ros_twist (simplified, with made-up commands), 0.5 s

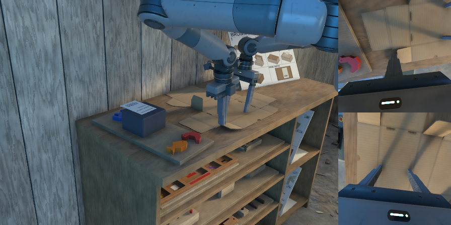R 610 -51 16, -2 13 -99, 99 16 0, 91. L 489 144 41, 2 -11 -99, 15 -98 11, 0. Base. Camera -347 960 583, 75 -52 -41, -56 -83 3

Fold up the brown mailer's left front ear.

right_twist: {linear: {x: 0.000, y: 0.001, z: 0.000}, angular: {x: 0.00, y: 0.00, z: 0.00}}
right_gripper: {position: 0.091}
left_twist: {linear: {x: 0.006, y: -0.036, z: -0.008}, angular: {x: -0.28, y: -0.03, z: 0.00}}
left_gripper: {position: 0.000}
cmd_vel: {linear: {x: 0.000, y: 0.000}, angular: {z: 0.002}}
